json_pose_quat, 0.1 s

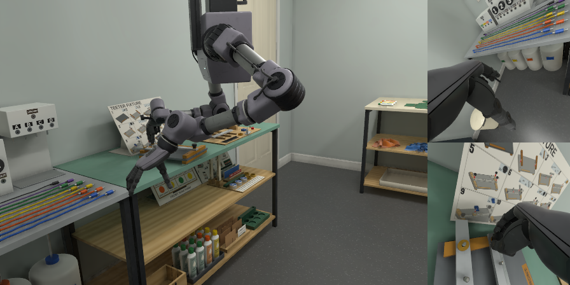R 321 -450 74, 2 1 -100, 26 -96 0, 17, tips 15 31 124, 22 62 125, 5 63 125, -12 43 56, -28 40 51. L 320 390 133, 0 0 -100, -100 0 0, 96, tips 15 12 123, 26 -105 124, 5 -106 125, -16 -106 122, -40 -102 103. Base. Camera 285 1428 541, -16 -95 -26, -98 17 -4
{"right": {"position": [0.321, -0.450, 0.074], "rotation": [0.004, -0.991, -0.133, -0.010], "gripper": 0.017, "thumb": [0.015, 0.031, 0.124], "index": [0.022, 0.062, 0.125], "middle": [0.005, 0.063, 0.125], "ring": [-0.012, 0.043, 0.056], "little": [-0.028, 0.040, 0.051]}, "left": {"position": [0.320, 0.390, 0.133], "rotation": [0.001, -0.707, 0.707, 0.000], "gripper": 0.096, "thumb": [0.015, 0.012, 0.123], "index": [0.026, -0.105, 0.124], "middle": [0.005, -0.106, 0.125], "ring": [-0.016, -0.106, 0.122], "little": [-0.040, -0.102, 0.103]}, "base": [0.000, 0.000, 0.000]}

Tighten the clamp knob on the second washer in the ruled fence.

{"right": {"position": [0.320, -0.449, 0.074], "rotation": [0.001, -1.000, 0.024, -0.002], "gripper": 0.003, "thumb": [0.016, 0.042, 0.121], "index": [0.022, 0.058, 0.124], "middle": [0.005, 0.053, 0.121], "ring": [-0.012, 0.042, 0.056], "little": [-0.028, 0.040, 0.050]}, "left": {"rotation": [0.000, -0.707, 0.707, 0.000]}}
